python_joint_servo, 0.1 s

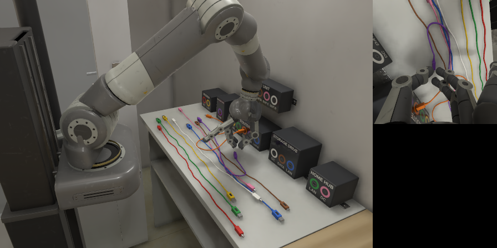R joints 16 46 47 100 -56 71 -139, 546 163 68, -16 -5 -99, -96 25 14, 4, tips 0 -15 176, 30 124 157, 0 12 178, -30 2 176. Torso joints 702. Camera 123 -699 648, 22 85 -47, 97 -25 0
arm.servo_j([0.280, 0.805, 0.819, 1.753, -0.972, 1.247, -2.434])
arm.gripper.move(0.004)
arm.move_thumb(0.000, -0.015, 0.176)
arm.move_index(0.030, 0.124, 0.157)
arm.move_middle(0.000, 0.012, 0.178)
arm.move_ring(-0.030, 0.002, 0.176)
torso.move(0.702)

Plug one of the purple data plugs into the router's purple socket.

arm.move_ring(-0.030, -0.009, 0.169)
